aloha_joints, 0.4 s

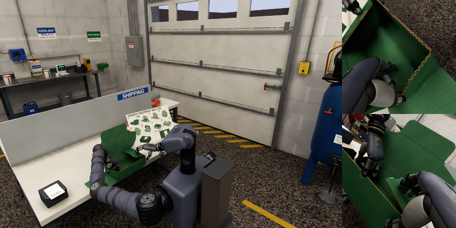R joints 34 37 -24 116 49 -52 7, 588 -124 881, 46 35 -82, 66 48 58, 67, tips 16 8 125, 20 90 125, 4 89 125, -12 86 122, -27 87 110. L joints 79 16 -62 54 85 -86 -60, 656 93 826, 11 21 -97, 3 98 22, 25, tips 15 -36 126, 18 -106 124, 5 -46 105, -13 -107 121, -29 -105 102. Torso joints 528. Base. Camera -471 621 1739, 65 -65 -38, -71 -70 -2
[1.381, 0.280, -1.084, 0.934, 1.481, -1.503, -1.055, 0.26, 0.015, -0.036, 0.126, 0.018, -0.106, 0.124, 0.005, -0.046, 0.105, -0.013, -0.107, 0.121, -0.029, -0.105, 0.102, 0.585, 0.646, -0.419, 2.021, 0.848, -0.910, 0.117, 0.69, 0.016, 0.008, 0.125, 0.020, 0.090, 0.125, 0.004, 0.089, 0.125, -0.012, 0.086, 0.122, -0.027, 0.087, 0.110, 0.528, 0.000, 0.000, 0.000]

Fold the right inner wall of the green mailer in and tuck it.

[1.376, 0.265, -1.102, 0.905, 1.465, -1.503, -1.069, 0.11, 0.017, -0.057, 0.118, 0.021, -0.106, 0.125, 0.006, -0.039, 0.101, -0.013, -0.107, 0.122, -0.029, -0.106, 0.101, 0.714, 0.719, -0.474, 1.857, 1.298, -0.961, -0.252, 0.58, 0.015, 0.013, 0.125, 0.020, 0.083, 0.125, 0.004, 0.084, 0.125, -0.012, 0.082, 0.122, -0.027, 0.084, 0.109, 0.527, 0.000, 0.000, 0.000]
